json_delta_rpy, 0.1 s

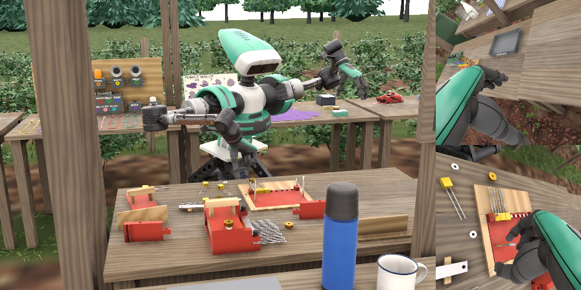R 388 -395 963, 16 -9 -98, -17 98 -12, 25, tips 15 19 124, 15 74 125, 6 43 74, -10 40 65, -22 40 58. L 441 231 1153, 0 0 -100, -100 0 0, 96, tips 15 12 123, 21 -106 124, 4 -106 125, -13 -107 122, -28 -104 102. Base. Camera 1408 -1510 1505, -69 67 -28, 71 71 -3

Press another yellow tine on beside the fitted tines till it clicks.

{"right": {"position": {"x": 0.7, "y": -23.2, "z": -2.2}, "rotation": {"roll": 0.9, "pitch": -2.5, "yaw": -7.3}}}
